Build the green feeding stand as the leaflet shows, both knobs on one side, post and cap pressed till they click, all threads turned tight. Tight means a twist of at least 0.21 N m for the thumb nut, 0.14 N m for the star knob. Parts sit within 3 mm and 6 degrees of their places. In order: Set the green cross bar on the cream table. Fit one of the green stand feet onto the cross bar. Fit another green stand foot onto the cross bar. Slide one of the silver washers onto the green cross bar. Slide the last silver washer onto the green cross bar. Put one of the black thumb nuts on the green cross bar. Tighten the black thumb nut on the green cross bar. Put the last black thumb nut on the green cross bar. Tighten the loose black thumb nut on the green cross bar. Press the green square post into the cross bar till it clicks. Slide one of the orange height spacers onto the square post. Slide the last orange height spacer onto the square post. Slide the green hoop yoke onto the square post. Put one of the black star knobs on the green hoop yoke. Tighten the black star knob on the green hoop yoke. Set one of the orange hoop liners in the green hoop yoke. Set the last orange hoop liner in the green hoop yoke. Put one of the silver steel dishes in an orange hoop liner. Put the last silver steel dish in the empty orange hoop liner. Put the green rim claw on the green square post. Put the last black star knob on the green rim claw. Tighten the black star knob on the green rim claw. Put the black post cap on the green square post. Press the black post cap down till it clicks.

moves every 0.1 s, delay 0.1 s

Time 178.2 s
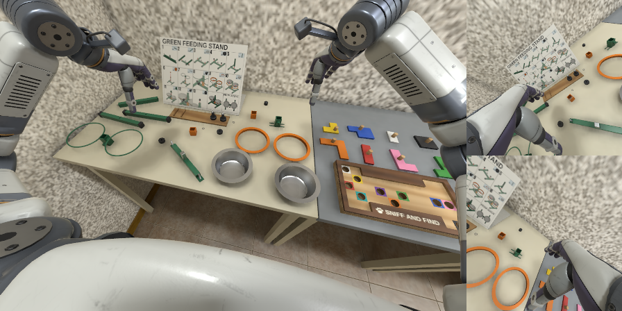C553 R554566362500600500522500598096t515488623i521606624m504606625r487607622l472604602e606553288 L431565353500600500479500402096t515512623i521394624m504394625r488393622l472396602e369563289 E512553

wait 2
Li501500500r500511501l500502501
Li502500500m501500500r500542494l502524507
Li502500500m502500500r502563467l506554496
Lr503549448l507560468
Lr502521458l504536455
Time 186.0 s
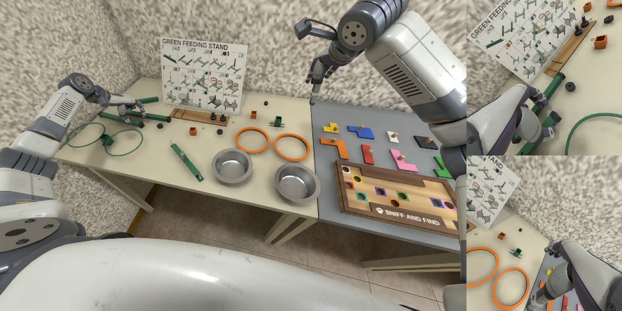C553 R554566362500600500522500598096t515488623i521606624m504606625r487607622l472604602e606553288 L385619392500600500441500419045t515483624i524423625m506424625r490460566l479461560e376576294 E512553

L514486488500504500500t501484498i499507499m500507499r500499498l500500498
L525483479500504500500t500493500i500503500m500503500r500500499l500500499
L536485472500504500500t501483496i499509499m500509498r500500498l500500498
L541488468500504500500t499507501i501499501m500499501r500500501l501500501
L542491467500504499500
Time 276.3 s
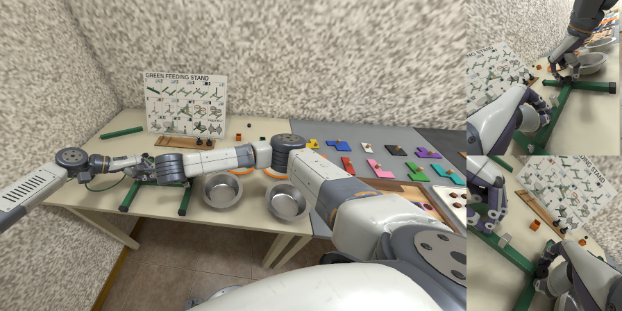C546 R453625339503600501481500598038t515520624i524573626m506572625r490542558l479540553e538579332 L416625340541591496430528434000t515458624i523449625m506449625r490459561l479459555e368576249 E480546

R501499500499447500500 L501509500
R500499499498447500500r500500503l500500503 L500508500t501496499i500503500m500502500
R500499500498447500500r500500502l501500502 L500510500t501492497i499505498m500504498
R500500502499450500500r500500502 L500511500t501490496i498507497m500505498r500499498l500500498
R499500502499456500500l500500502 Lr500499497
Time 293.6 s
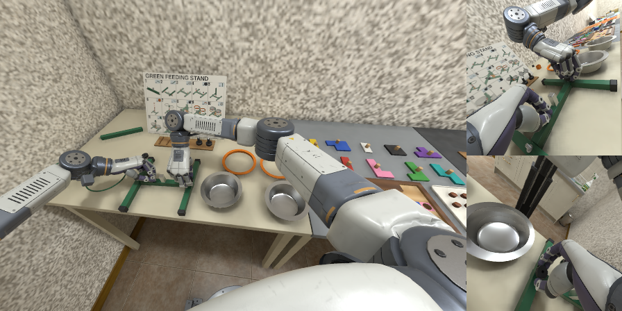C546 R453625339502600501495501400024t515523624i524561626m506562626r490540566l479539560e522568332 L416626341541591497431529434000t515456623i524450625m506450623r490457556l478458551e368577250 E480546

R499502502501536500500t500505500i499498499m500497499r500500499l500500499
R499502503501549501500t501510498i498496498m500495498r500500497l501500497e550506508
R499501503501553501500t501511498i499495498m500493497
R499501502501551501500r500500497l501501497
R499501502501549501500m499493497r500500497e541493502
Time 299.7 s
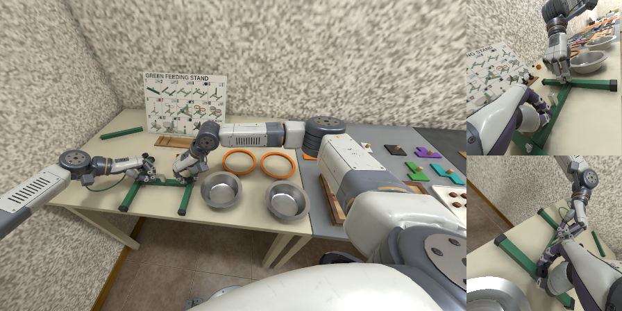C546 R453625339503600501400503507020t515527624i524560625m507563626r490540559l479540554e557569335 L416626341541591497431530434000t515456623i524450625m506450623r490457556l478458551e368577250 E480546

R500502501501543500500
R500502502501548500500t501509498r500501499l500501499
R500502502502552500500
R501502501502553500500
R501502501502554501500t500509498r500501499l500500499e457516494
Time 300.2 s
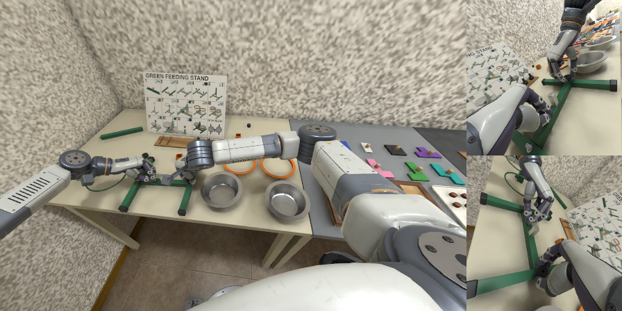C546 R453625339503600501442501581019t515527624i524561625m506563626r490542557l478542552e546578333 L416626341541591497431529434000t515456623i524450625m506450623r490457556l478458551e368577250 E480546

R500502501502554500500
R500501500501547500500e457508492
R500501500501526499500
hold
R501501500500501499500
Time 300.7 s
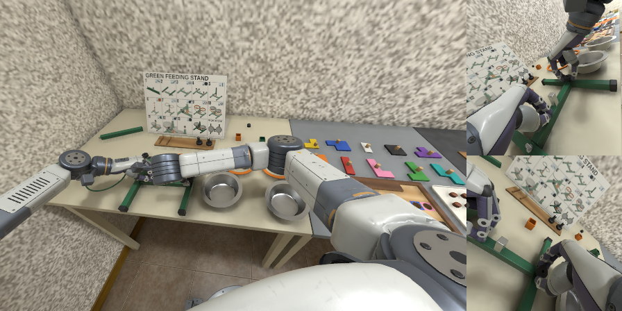C546 R453625340502600502512498599019t515527624i524560625m506563626r490543556l478542551e530581330 L416626341541591497431529434000t515456623i524450625m506450623r490457556l478458551e368577250 E480546

hold
Rt500506499i499496499m500495498
Rt500501500i500499500m500499500
R500501501499498500500t500498500i500501500m500502500
Rt499497500i500503500m500504500
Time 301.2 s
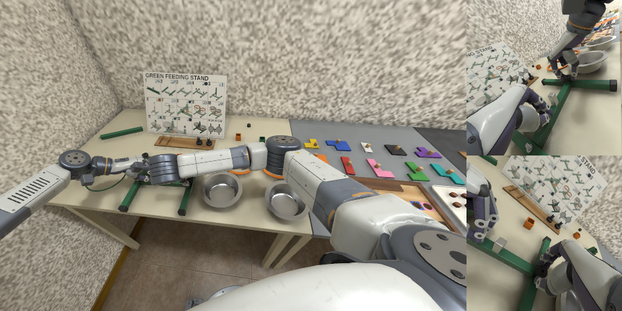C546 R453625340502600501511498599022t516526624i525562626m506564626r490543556l478542551e530581330 L416626341541591497431529434000t515456623i524450625m506450623r490457556l478458551e368577250 E480546

R499502501500492500500t499494500i500509500m500508500r500500501l500500501
R499502501500472499500t499492500i500512499m500509500r500500503l501499504e524490507
R499501501499455499500t500497500i499509499m500506499r500499503l500499503
R499501501498448499500i499503500m500502499r500498507l501498505e546483509
R499501501498446500500l500500503
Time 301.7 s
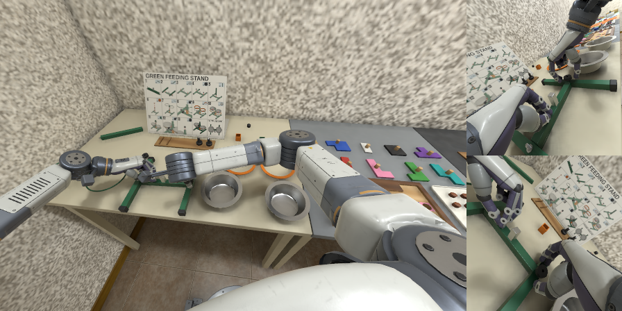C546 R453625339503600502456500590039t515520624i524574625m506573625r490541560l478540555e544576334 L416626341541591497431529434000t515456623i524450625m506450623r490457556l478458551e367577250 E480546

R499500500498446500500t500501500r500500504l500500503
R499500500498448500500r500500502l500500502e529476504
R499500501498454500500r500500502
R499500502498459500500
R498500502499461500500l501500501
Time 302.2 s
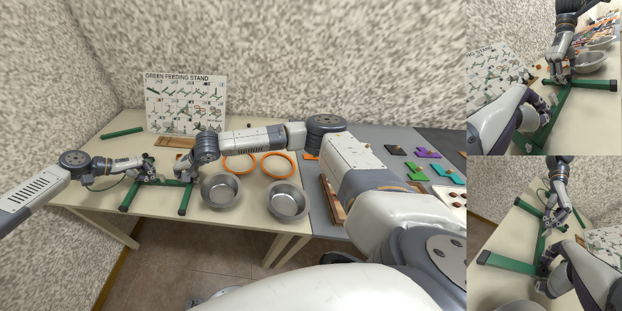C546 R453625339504600501402503520038t515521624i524573626m506573625r490541566l478540558e557566336 L416626341541591497431529434000t515456623i524450625m506450623r490457556l478458551e368577250 E480546

R498500502499462501500
R498500502498462501500
R499501501498460500500l500499501
R499501500499457499500
R499502501499453499500
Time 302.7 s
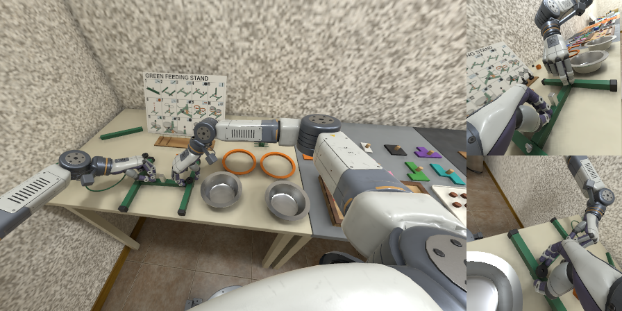C546 R453625339503600501414503448038t515521624i524573626m506573625r490541566l479539560e549569336 L416626341541591497431529434000t515456623i524450625m506450623r490457556l478458551e367577250 E480546

R499501501499450499500
R499501500499448499500t500504500i500494500m500496500
R499501501499446499500
R499501501499455499500t500504500i500494500m500496500e451492492
R499501501499476499500t500504500i500494500m500496500
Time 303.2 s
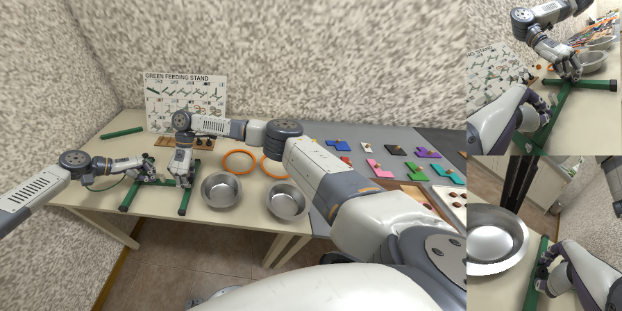C546 R453625339502600501491501400029t515524624i524567626m506569625r490541566l479539560e524569333 L416626341541591497431529434000t515456623i524450625m506450623r490457556l478458551e368577250 E480546

R499501502500494499500t500499500i500494500m500496500
Ri500494500m500496500
R499501502501502500500i500494500m500496500
Ri500499499m500496500
R499502502500510500500m500495500
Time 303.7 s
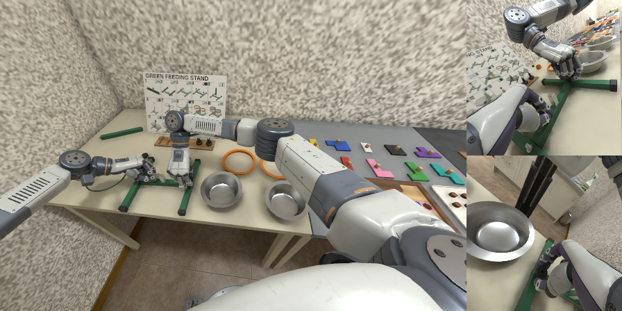C546 R453625339502600501495501400024t515523624i524561626m506563625r490541566l479539560e522568332 L416626341541591497431529434000t515456623i524450625m506450623r490457556l478458551e368577250 E480546

R499502502501530500500m500495500
R499501502501546500500t500504499i499495499m500499499l500500499e548505508
R500501503501552501500t500509499i499493499m500498498r500500498l500501498
R500501503501553501500t501512497i499492498m500495497r500500497l501500497
R499501502501550501500t501510498l501501497e544495502
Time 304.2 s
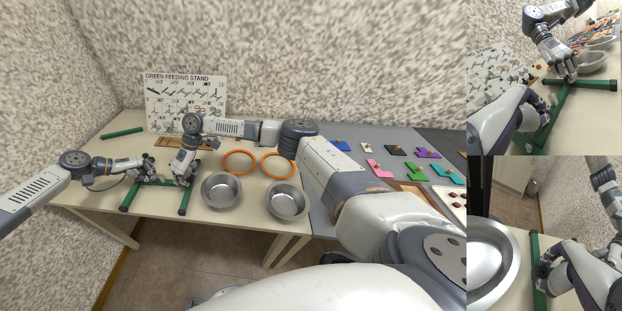C546 R453625339503600502426503433020t514526624i524560626m506563625r490541564l479539558e544571335 L416626341541591497431529434000t515456623i524450625m506450623r490457556l478458551e368577250 E480546

R499501502501547501500t502509498m500493497r500500497
R499501502501543501500i498493498r500500497l501500498
R500501502501540501500t503509498l500500498
R500501502501539501500r500500497l500500498e513498499
R500502501501539501500
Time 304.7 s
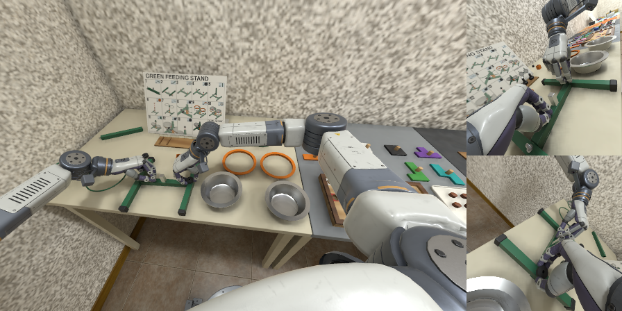C546 R453625339503600501400503506020t515526624i524560626m506563625r491541560l479540554e557567335 L416626341541591497431530434000t515456623i524450625m506450623r490457556l478458551e368577250 E480546

R501501501501539500500r499501497l500501498
R501501501501542500500
R500502501502547500500
R500502501502551500500i498491497r500501498l500501499e470516498
R501501501502553500500
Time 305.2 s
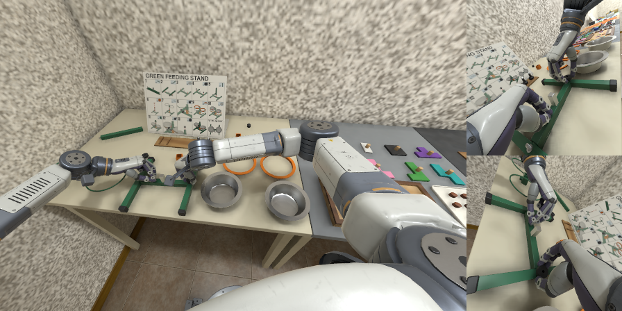C546 R452625339502600501437501578020t515527624i524560626m507563625r490542557l478541552e549573334 L416626341541591497431529434000t515456623i524450625m506450623r490457556l478458551e368577250 E480546

R501501501502554500500e456514495
R500502501502554500500
R500501500501543500500
R500501499501522499500
hold
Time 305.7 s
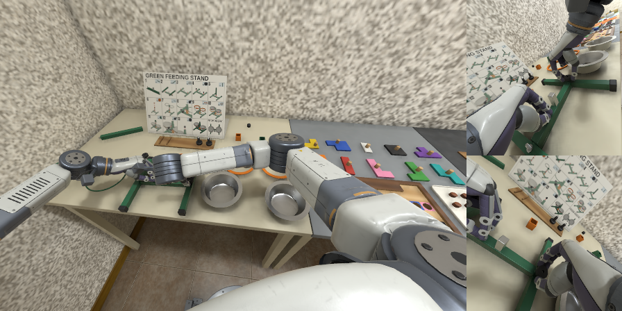C546 R453625340502600502511498599020t516527624i524560626m507563625r490542556l478542551e531580331 L416626341541591497431529434000t515456623i524450625m506450623r490457556l478458551e368577250 E480546

R500501500500501499500
Rm499495498r500501500l500500499
Rt501505499i499495499m500497499
R500501500500499499500t500501500i500499500m500499500r500499500l500500501
Rt500498500i500502500m500502500r500499500l500500501
R500501501500499500500t500496500i500504500m500504500
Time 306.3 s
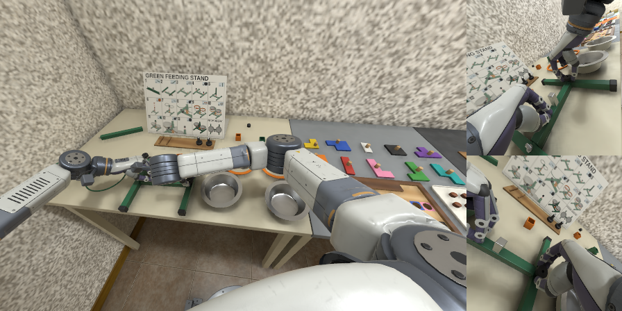C546 R453625340502600502511498599022t516526624i525561626m506563626r490542556l478542551e530580331 L416626341541591497431529434000t515456623i524450625m506450623r490457556l478458551e368577250 E480546

R499501501499489499500t500492500i500512499m500509499r500500502l500500501
R499502501499468499500t499495501i500513499r500500504l501498503e529487509
R499501501499452499500t499499500i499508499m500505500r500499503l501499503
R500501501498448499500i499501500r500499506l501499505
R499501501498446500500t500501500l501499504e544484505
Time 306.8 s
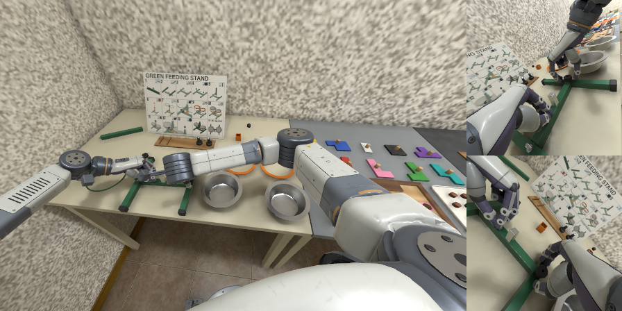C546 R453625339503600502461500592039t515520624i524575625m506573625r490541560l478540555e545575334 L416626341541591497431529434000t515456623i524450625m506450623r490457556l478458551e368577250 E480546

R499501501498446500500r500500504l500499504
R499500501498450500500r500500502e525477503
R499500501498456500500r500500502l500500501
R498500502499460500500
R498501502499462500500
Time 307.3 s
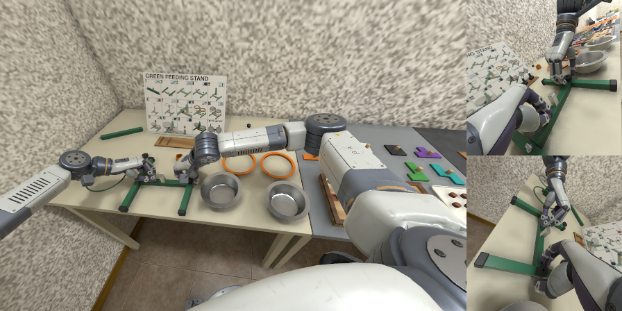C546 R453626339504600502403503524038t515521624i524573625m506573625r490540566l478539559e556565336 L416626341541591497431529434000t515456623i524450625m506450623r490457556l478458551e368577250 E480546

R498500502498463501500
R499500501498463500500
R499501501499460500500e482520498
R498501501499456500500e473525496
R499502501499451499500
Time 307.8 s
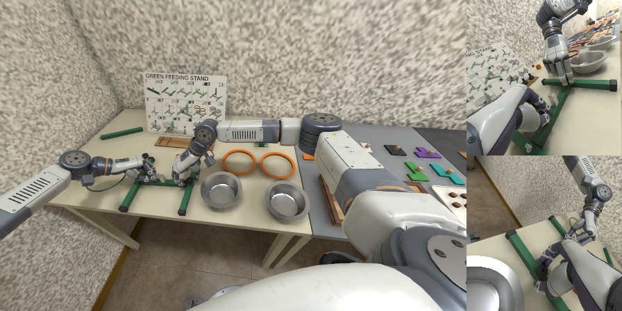C546 R453625339502600502411503454038t515521624i524573625m506573625r490540566l478539559e548571335 L416626341541591497431529434000t515456623i524450625m506450623r490457556l478458551e367577250 E480546

R499501501499448499500
R499501500499446499500t500505500i500495500m500495500
R499501501499446499500e444490493
R499501501499459498500t500505500i500495500m500495500
R499500502500481498500t500504500i500495500m500495500
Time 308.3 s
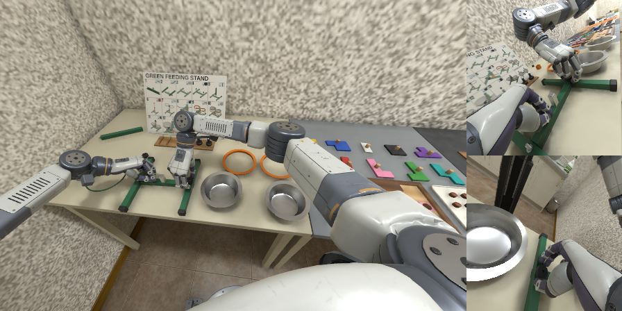C546 R453625339501600501487501401029t515525624i524569625m506569625r490540566l478539559e523570332 L416626341541591497431529434000t515456623i524450625m506450623r490457556l478458551e368577250 E480546

R500501502501496499500t500499500i500495500m500495500
Ri500495500m500495500
R499501502500502500500i500495500m500495500
R499501502i500495500m500500499
R499502502500513500500t500503500i500499500m500498499
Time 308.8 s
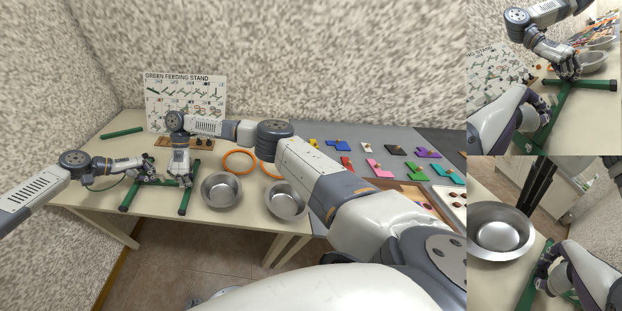C546 R453625339502600501495501400024t515524624i524562626m506563626r490540566l478539559e522569332 L416626341541591497431529434000t515456623i524450625m506450623r490457556l478458551e368577250 E480546

R499502502501534500500t500508498i499497498m500496498r500500499l501500499
R499502502501548500500t500512497i499495498m500494498r500500497l501500497e549506508
R499501502501552501500t501511497i499494498m500494498
R499501502501552501500t502510498r500500497l501500497
R499501502501549501500i498494498m499493498r500500497e543496501
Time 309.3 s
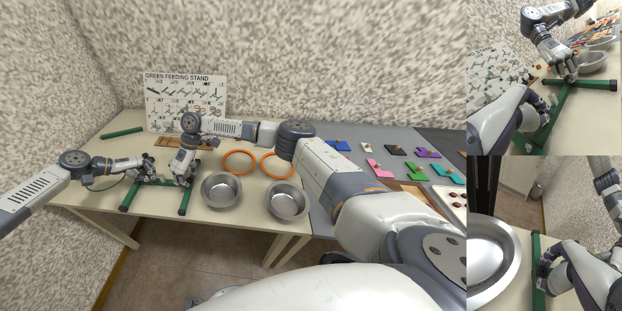C546 R453625339503600502430503429020t514527624i525562625m507563625r490540563l479539557e545572335 L416626341541591497431529434000t515456623i524450625m506450623r490457556l478458551e367577250 E480546

R499501502501547501500r500500497l500500498
R499501502501543501500r500500497l500500498
R500501502501541501500e518497499
R500501502501540501500r500501497l500501498
R500502501501540500500
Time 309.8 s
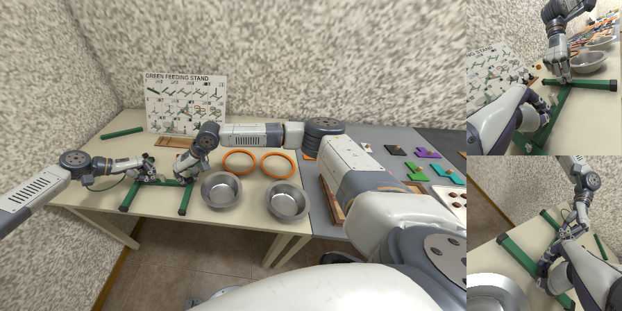C546 R453625339502600501400502503020t515527624i524562625m506562626r491540559l479539553e557570335 L416626341541591497431530434000t515456623i524450625m506450623r490457556l478458551e368577250 E480546

R500502501501541500500
R500502502502546500500m500493497r499501499l500501499
R500502502502551500500
R500501501502553500500
R500501501502554500500r500501499l500501499
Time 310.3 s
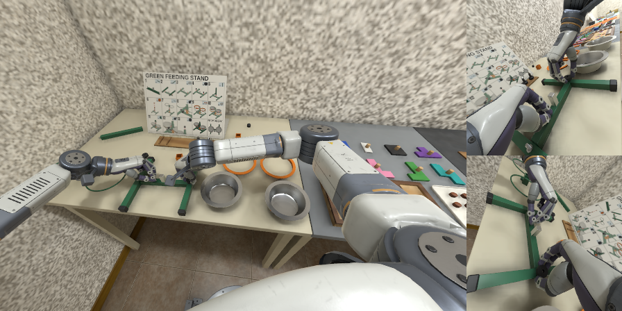C546 R453625339502600501437501577020t515528624i524562625m506562625r490542557l478541552e548577333 L416626341541591497431529434000t515456623i524450625m506450623r490457556l478458551e368577250 E480546

R500502501502554500500e453516492
R500501501501551500500e455508492
R500501501501534499500
hold
R500501501500502499500
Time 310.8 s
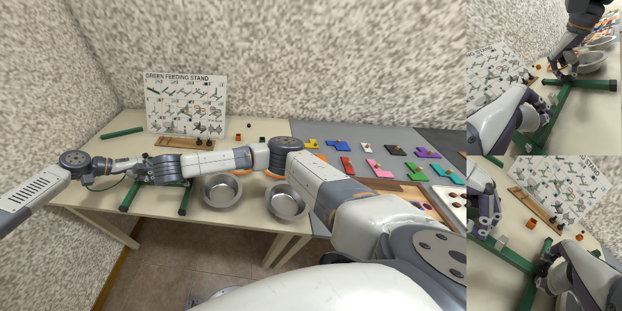C546 R453625340502600501512498599020t516527624i524562625m506562625r490542556l478542551e531582330 L416626341541591497431529434000t515456623i524450625m506450623r490457556l478458551e368577250 E480546

hold
Rt500507499i499495499m500495498
R499501501500499500500t500503499i500498499m500498499
Rt500499500i500501500m500501500
R500501501500498500500t500497500i500503500m500503500
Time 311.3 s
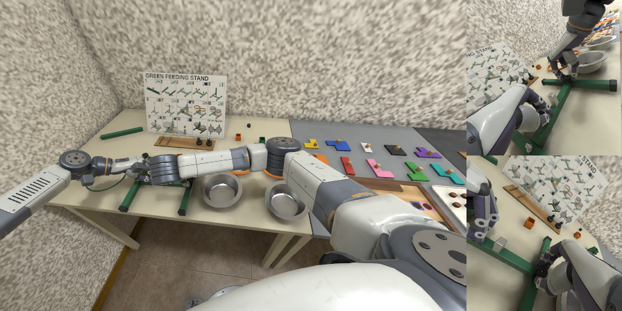C546 R453625340502600501512498599022t516526624i524563625m506563626r490542556l478542551e530582330 L416626341541591497431529434000t515456623i524450625m506450623r490457556l478458551e368577250 E480546

R499501501500496500500t500495500i500505500m500505500
R499501501500480499500t500493500i499510500m500510500r500498503l500499501e517492506
R499501501499462499500t500497500m500508500r500498506l501498505
R499501501498453499500i500504500r500498506l500498504e542484510
R499501501498451500500m501501500r500500503l501499506
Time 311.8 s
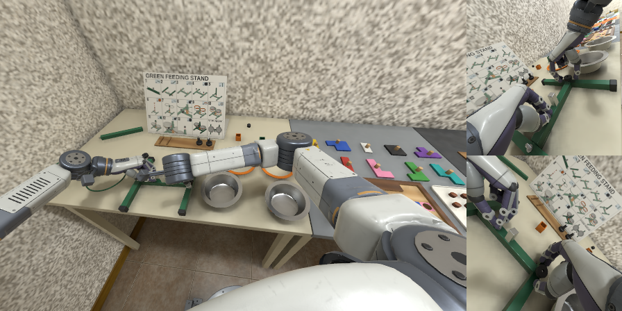C546 R453625339503600502464500593038t516521624i523573625m506573625r490540561l478540555e542577333 L416626341541591497431529434000t515456623i524450625m506450623r490457556l478458551e367577250 E480546

R499501501498450500500t499500500r500500502
R499500501498450500500r500500502l501499503e533482503
R499500501499454500500r500500502
R499500502499457500500r500500502l500500501e513477504
R498501501498459500500r500500502
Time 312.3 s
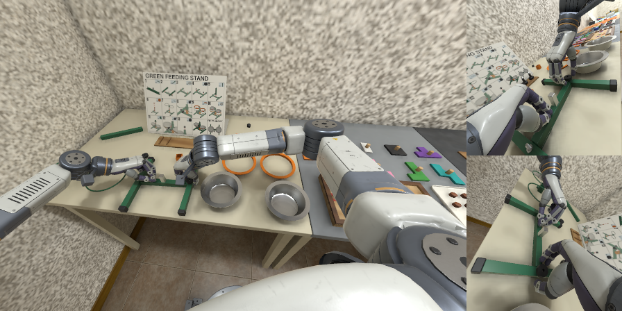C546 R453626339503600502405503532038t515521624i524573625m507573625r490540565l479539559e556568335 L416626341541591497431529434000t515456623i524450625m506450623r490457556l478458551e367577250 E480546

R498500502498461500500
R499500502498462500500
R499500502499461500500
R499501501499459500500
R498501501498457500500
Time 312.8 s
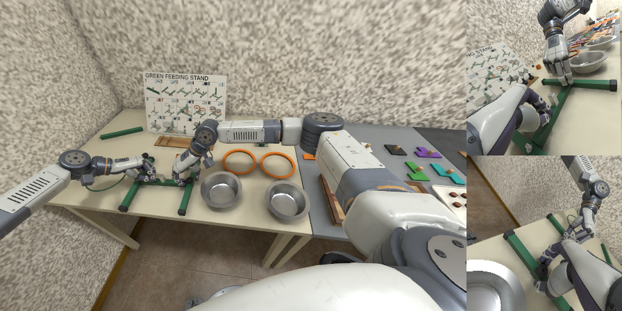C546 R453625339503600502409503459038t515521624i524573625m507573625r490540566l479539560e551568336 L416626341541591497431529434000t515456623i524450625m506450623r490457556l478458551e367577250 E480546

R499502501498454500500
R499501501499451500500e456501498
R499501500499451499500
R499501501499451499500e447491494
R499502501499451499500
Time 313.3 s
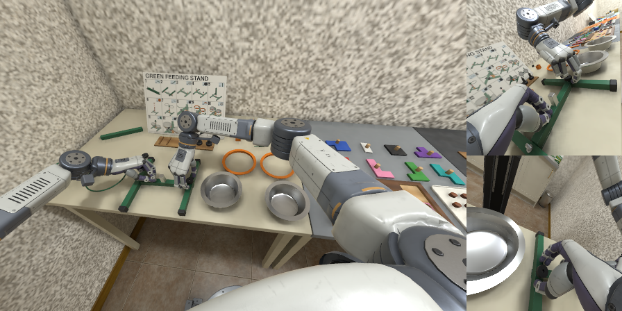C546 R453626339501600500476501403038t515521624i524573625m507573625r490540566l479539560e528569334 L416626341541591497431529434000t515456623i524450625m506450623r490457556l478458551e368577250 E480546

R499501502500451499500t500505500i500495500m500495500e451489487
R499501502500451498500
R499500503500462498500i500495500m500494500
R499501502500482499500t500504500i500495500m500494500
R500502502501496499500t500499500i500495500m500494500
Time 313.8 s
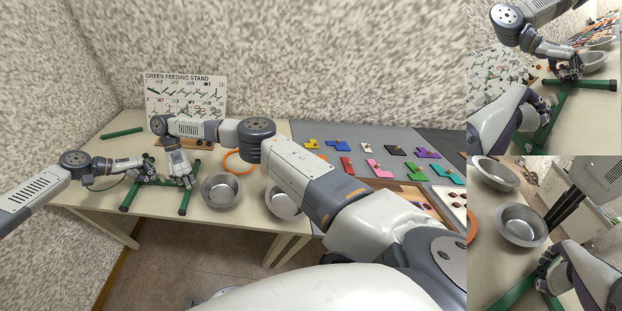C546 R453625339502600500545499410026t515525624i524566625m507566626r490540566l479539560e509565328 L416626341541591497431529434000t515456623i524450625m506449623r490457556l478458551e368577250 E480546

Ri500495500m500494500
R499501502501501500500i500494500m500494500
R499501502i500494500m500499500
R499501502500502500500t501505499i499498499m499497498
Rt501514497i498494497m499493496r500501498l500500498
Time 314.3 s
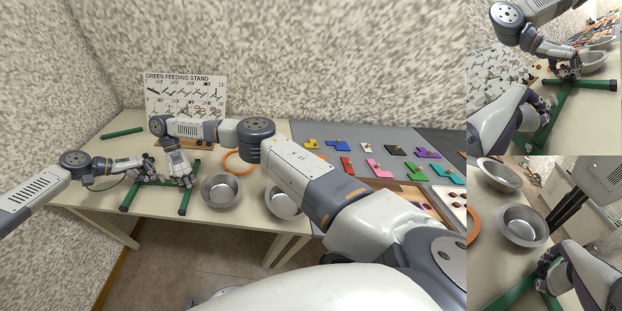C546 R453625339502600501543500410023t515524624i524561626m506562626r490540566l479539560e509565328 L416626341541591497431529434000t515456623i524450625m506450623r490457556l478458551e368577250 E480546

R499502503500512500500t502521495i498491496m499490496r500500497
R499502502501531500500t501514497i499492497m500493497r500500497l501500497e525502511
R499501502501544500500t502514497m500492497r500500497
R499501502501548501500t503516496i498491497m500491496r500500497l501501498
R499502502501549501500t504518495i498490497m499490496r500500497l500500498e551506512
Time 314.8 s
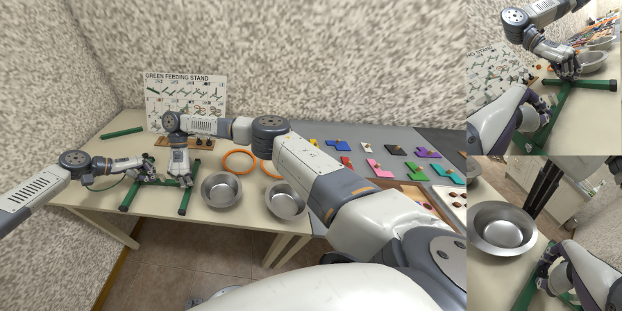C546 R453625339502600502487502401019t513527624i524561625m506561625r490540561l479540556e524567333 L416626341541591497431529434000t515456623i524450625m506450623r490457556l478458551e368577250 E480546

R499501502501549501500t504519494m499489495r500500497l500500498
R499501502500538501500l500500498
R499501501500518501500t505519494r500501497l500501498
hold
R499501502500501500500
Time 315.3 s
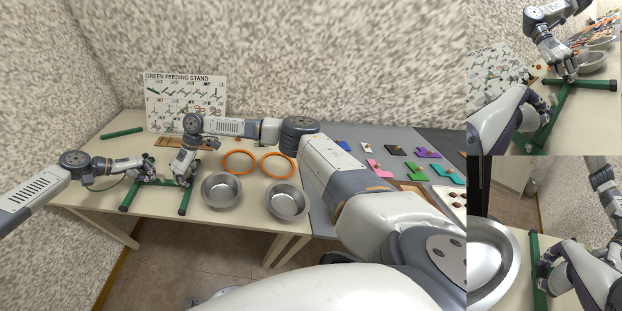C546 R453626339502600501439502421019t512527624i524560625m506561625r490541557l479540553e540569335 L416626341541591497431529434000t515456623i524450625m506450623r490457556l478458551e368577250 E480546

Rt507519494r499501499l500501499
hold
hold
R499501502501523500500r500501499l500501499e521495502
R499501502501542500500
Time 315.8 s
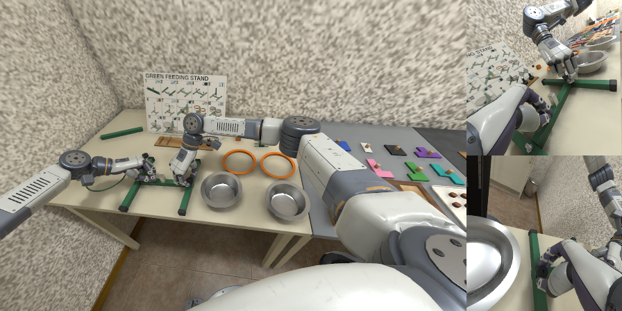C546 R453626339503600502429503430019t513527624i524561625m506561625r490542556l478542551e544568336 L416626341541591497431530434000t515456623i524450625m506450623r490457556l478458551e368577250 E480546

R500501501500530501500
R500501501500511501500
Rt509519495r500501500
hold
hold
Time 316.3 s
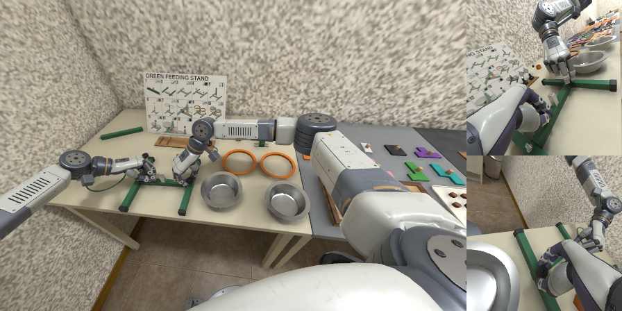C546 R453626339502600501413502451019t512527624i524560625m506561625r490543556l478542551e550567336 L416626341541591497431529434000t515456623i524450625m506450623r490457556l478458551e368577250 E480546

hold
R499501502500516500500
R499501502501532500500t510520494e516484502
R500501502501534500500
R500501502500520500500
R500501502500507500500
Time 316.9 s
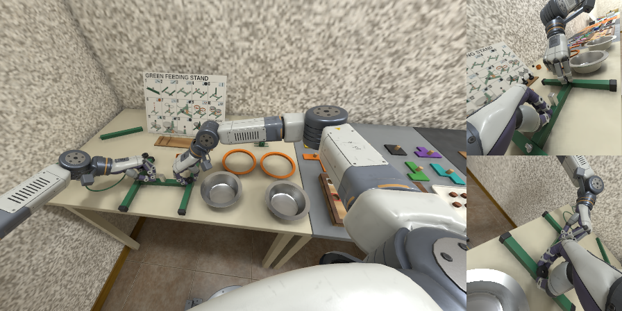C546 R453625339502600501401502488018t515528624i524559625m506562625r490543556l478542551e555561337 L416626341541591498431529434000t515456623i524450625m506450623r490457556l478458551e368577250 E480546

hold
hold
R500502503500516500500e504503499
R500502503501531499500e506514497
R500501503501533500500m499486494e505525495
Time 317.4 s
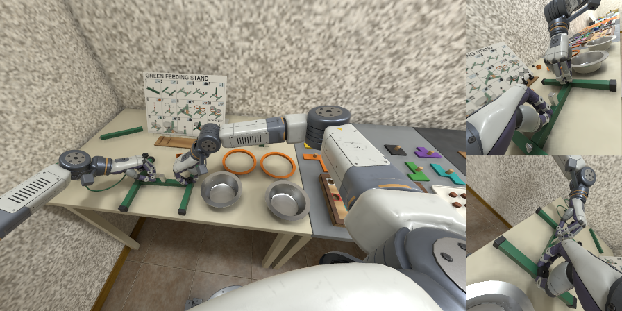C546 R453625339502600501401502511018t515528624i524558625m506563626r490543556l478542551e557564336 L416626341541591497431529434000t515456623i524450625m506449623r490457556l478458551e368577250 E480546

R500501504501521500500
hold
hold
R501502504500505499500e501508498
R501502504500522500500e497523494
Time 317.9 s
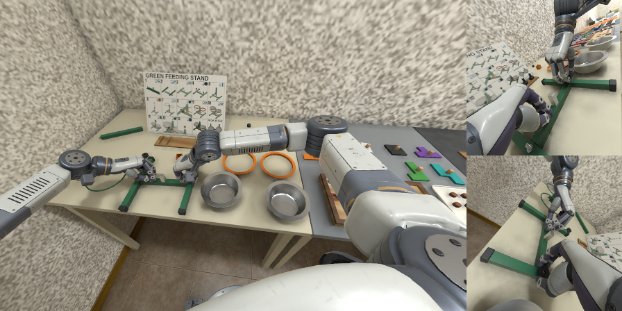C546 R452625339502600502405501530018t514528624i524558625m506563626r490543556l478542551e557570335 L416626341541591498431530434000t515456623i524450625m506449624r490457556l478458551e368577250 E480546

R501502504501539500500e489526494
R501501504501531500500
R501501503501514500500t509518495i498494498m500483493
R501501504500504499500
hold
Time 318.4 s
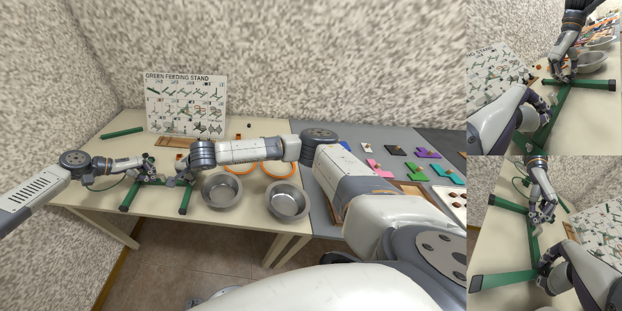C546 R452625339501600502422500563014t519531623i524556624m506564626r490543556l478542551e554577333 L416626341541591497431530434000t515456623i524450625m506449624r490457556l478458551e368577250 E480546

Rt501514495i498496498m500482492
hold
Rt500511497i499497499m500486494
R502501503500500499500t500504499i500499500m499494498
R502501503500499499500t500499500i500501500m499501500
R502501503500498499500t501497500i500503500m499503500
R502502503500498499500t501495500i500505500m500504500
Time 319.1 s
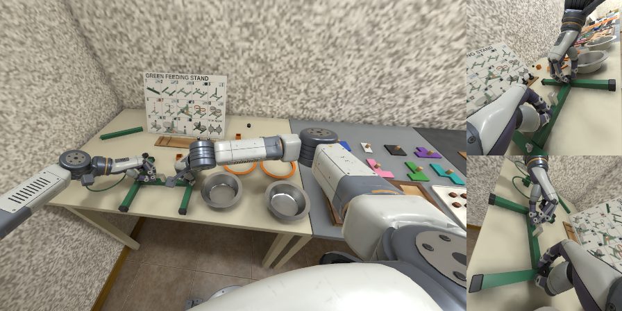C546 R452625339502600502421500562019t519529623i524559625m506567627r490543556l478542551e554577333 L416626341541591498431530434000t515456623i524450625m506449624r490457556l478458551e368577250 E480546

R501502503500497499500t499489501i500516501m500510499r500500503l500500502
R500500503t497496501i500514501m500504499r500500504l501498505 L499509498
R500491502499498499500t497493501i499516500m500506499r500496505l501496504 L499501498
R499481501t497495500i499506500r500498505l501498504 L499491498
R499476500500500500500i500502500r500500503l500500503 L499482499t501491497e496488500
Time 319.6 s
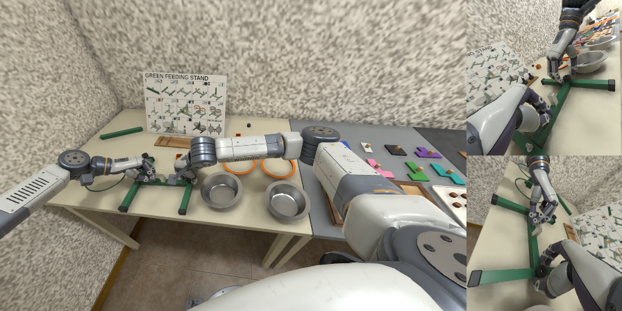C546 R453621339503600501419501559044t516519624i524578625m506576625r490540562l479539556e555574333 L416625340541591496430528434000t515456623i524450625m506450624r490457556l478458551e367576248 E480546

R500475499r500501503l500500503 L500476500e496487501
R501484499i500499500r500500502 L501477500e496488500
Rr500499502 L500478500
Rl500500501 L499486500
Rr500499501 Lt500494498i498504498m500502499r499499499l500499499
